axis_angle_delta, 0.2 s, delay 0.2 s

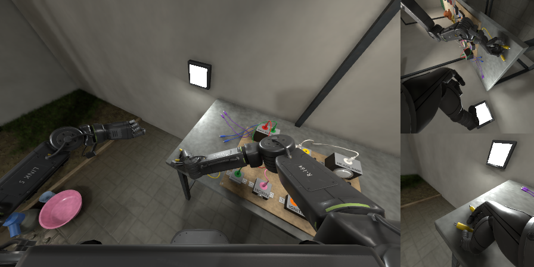R 471 114 -11, 5 51 -86, 100 -10 0, 7, tips 14 25 90, 15 54 91, 5 36 63, -8 34 56, -18 33 50. L 493 261 221, 86 -13 -50, 15 99 0, 32, tips 12 -9 91, 13 -70 92, 5 -37 62, -8 -34 56, -18 -33 49. Base. Head 0 50. Camera 130 2 621, 64 0 -77, 0 -100 0

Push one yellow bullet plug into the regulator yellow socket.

right position: 0.0 0.1 -0.7; rotation: 0.76 -0.65 -0.05 0.2; gripper: 0.7; thumb: 0.0 0.0 0.0; index: 0.0 0.0 0.0; middle: 0.0 0.0 0.0; ring: 0.0 0.0 0.0; little: 0.0 0.1 0.0
left position: 0.0 0.0 0.0; gripper: 3.2; thumb: 0.0 0.1 0.1; index: 0.0 0.0 0.0; middle: 0.0 0.0 0.0; ring: 0.0 0.0 0.0; little: 0.0 0.0 0.0
base: 0.0 0.0 0.0
head: -0.1 0.0
